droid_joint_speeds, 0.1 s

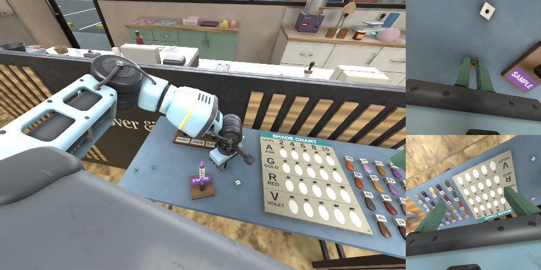R joints 130 58 -83 114 -69 108 -120, 399 -280 1180, 0 0 -100, 0 100 0, 110. L joints 112 18 -118 95 -88 63 -46, 463 75 864, 0 0 -100, -86 52 0, 13. Torso joints 469. Base. Head 22 47. Camera 146 30 1387, 63 26 -73, 38 -92 0

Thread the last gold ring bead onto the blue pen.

[0.00, 0.00, 0.00, 0.01, 0.00, 0.00, 0.01, 0.00, 0.22, 0.13, 0.13, 0.14, 0.17, 0.19, -0.24, 0.92, 0.000, 0.000, 0.000, 0.00, 0.00, 0.00]
